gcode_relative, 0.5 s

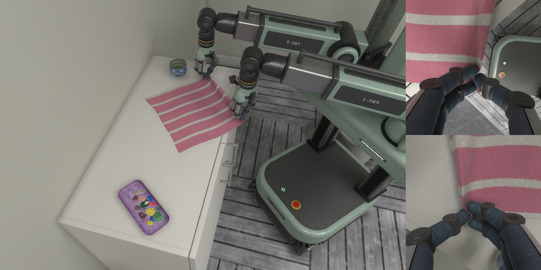R 431 -457 28, 3 0 -100, 100 4 3, 0, tips 0 -13 144, 12 0 146, -12 0 145. L 428 -203 28, 4 0 -100, -100 -3 -4, 0, tips 0 9 146, 12 -3 148, -12 -2 147. Camera 900 336 835, -30 -52 -80, -86 51 -1

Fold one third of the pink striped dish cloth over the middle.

T1 G91 G1 X-15.0 Y-1.3 Z1.3 A-0.1 B0.1 C0.9 S0.6
T2 G91 G1 X-18.9 Y-0.8 Z0.3 A-0.3 B0.0 C1.3 S0.0
